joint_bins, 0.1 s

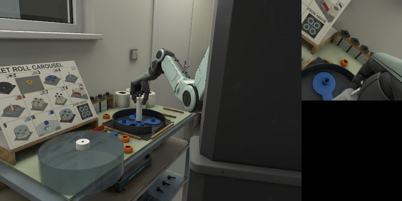R joints -28 25 89 22 -84 -35, 583 375 1014, 1 0 -100, 39 92 0, 18, tips 20 30 149, 20 81 150, 8 53 88, -13 49 78. Torso joints 773. Base. Camera -535 151 1342, 95 14 -27, 16 -99 5

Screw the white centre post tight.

131 136 114 141 118 98 39 128 128 128 128 128 128 128 128 128 128 128 128 128 128 128 128
